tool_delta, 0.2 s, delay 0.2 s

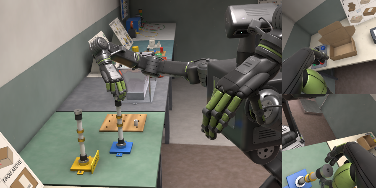R -121 509 1350, 2 100 -1, 52 -1 -86, 37, tips 15 22 124, 24 73 125, 7 74 125, -10 40 66, -21 39 59. L 169 301 618, 0 100 0, 96 0 27, 96, tips 15 12 123, 21 -106 124, 4 -106 125, -13 -107 122, -28 -104 102. Base. Camera 757, -2 35 94, 100 5 0

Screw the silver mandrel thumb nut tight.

R500500499501501441503t500498500i500501500m500501500r500500500l499500500 L500500500 B500500500
